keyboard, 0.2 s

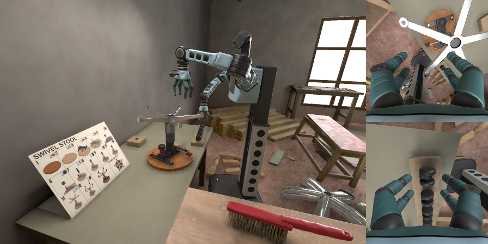R 204 552 1645, 0 100 0, 98 0 -20, 57, tips 19 -36 131, 19 37 131, -19 37 131, -19 -37 131. L 2 197 1021, 0 100 0, -62 0 78, 75, tips 19 46 131, 19 -45 131, -19 -46 132, -19 45 131. Base. Camera 670, 1 34 94, 100 -2 0

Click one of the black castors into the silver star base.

R> f8 s1 e1
